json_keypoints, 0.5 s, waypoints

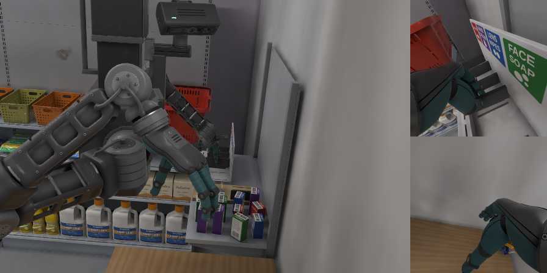R 174 -491 564, 1 0 -100, 87 -49 1, 96, tips 15 -12 123, 21 106 124, 4 106 125, -13 107 122. L 368 676 88, 21 3 -98, -10 -99 -6, 3, tips 15 -38 123, 24 -55 125, 7 -56 125, -10 -43 56. Base. Camera 152 -1132 953, 8 92 -38, 100 -6 7
{"right": {"points": [173.3, -490.3, 684.1, 123.8, -462.0, 563.6, 224.6, -519.4, 564.6], "thumb": [14.9, -12.0, 123.1], "index": [21.1, 105.6, 124.2], "middle": [3.9, 106.3, 125.3], "ring": [-12.5, 106.7, 121.6]}, "left": {"points": [342.8, 671.8, 205.0, 366.5, 664.3, 87.0, 368.8, 687.6, 88.3], "thumb": [14.8, -37.5, 123.2], "index": [23.5, -55.5, 125.1], "middle": [6.8, -56.3, 124.6], "ring": [-10.0, -42.8, 55.5]}, "base": [0.0, 0.0, 0.000]}

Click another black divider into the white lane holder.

{"left": {"points": [351.3, 669.8, 192.7, 375.3, 664.1, 74.8, 376.4, 684.0, 75.8], "thumb": [17.8, -58.5, 114.2], "index": [21.5, -43.5, 120.3], "middle": [5.7, -45.3, 119.3], "ring": [-9.9, -42.5, 55.8]}, "base": [-0.1, -0.1, 0.000]}
